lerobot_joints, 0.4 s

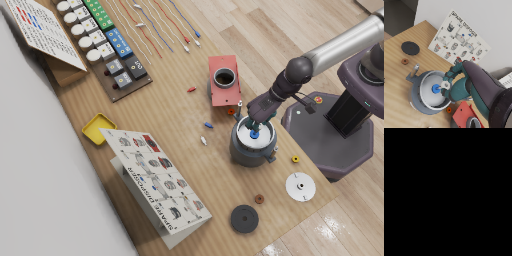R joints -5 21 -13 85 13 37 -13, 634 -22 230, 0 0 -100, 100 -1 0, 19, tips 15 28 124, 24 60 126, 7 63 125, -10 43 56, -22 42 51. Torso joints 595. Base. Camera 1023 260 1207, -18 -37 -91, -85 53 -5
{"j1.pos": -4.8, "j2.pos": 21.2, "j3.pos": -12.5, "j4.pos": 85.5, "j5.pos": 12.6, "j6.pos": 37.4, "j7.pos": -12.5, "grip.pos": 20, "thumb_x.pos": 15.4, "thumb_y.pos": 27.5, "thumb_z.pos": 124.3, "index_x.pos": 24.1, "index_y.pos": 60.3, "index_z.pos": 125.7, "middle_x.pos": 6.7, "middle_y.pos": 62.6, "middle_z.pos": 125.2, "ring_x.pos": -10.0, "ring_y.pos": 43.2, "ring_z.pos": 55.6, "little_x.pos": -21.9, "little_y.pos": 41.8, "little_z.pos": 50.5, "t1.pos": 594.7, "forward.pos": 0.0, "left.pos": 0.0, "turn_left.pos": 0.0}

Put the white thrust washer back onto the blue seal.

{"j1.pos": -3.2, "j2.pos": 22.5, "j3.pos": -11.5, "j4.pos": 86.9, "j5.pos": 14.2, "j6.pos": 34.9, "j7.pos": -15.2, "grip.pos": 4, "thumb_x.pos": 17.0, "thumb_y.pos": 42.7, "thumb_z.pos": 119.7, "index_x.pos": 22.9, "index_y.pos": 53.5, "index_z.pos": 122.7, "middle_x.pos": 6.3, "middle_y.pos": 55.7, "middle_z.pos": 122.4, "ring_x.pos": -10.1, "ring_y.pos": 43.4, "ring_z.pos": 55.5, "little_x.pos": -21.2, "little_y.pos": 40.9, "little_z.pos": 51.0, "t1.pos": 594.7, "forward.pos": 0.0, "left.pos": 0.1, "turn_left.pos": 0.0}
